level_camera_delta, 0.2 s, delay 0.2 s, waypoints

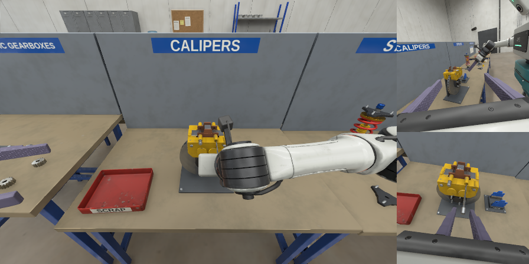R 66 348 320, 1 73 69, 100 0 -1, 39. L -347 233 199, 91 11 41, 41 0 -91, 128. Base. Camera 1366, 0 57 82, 100 0 0

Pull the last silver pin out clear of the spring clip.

R500490502499500500500 L500500501500500500500 B500500500
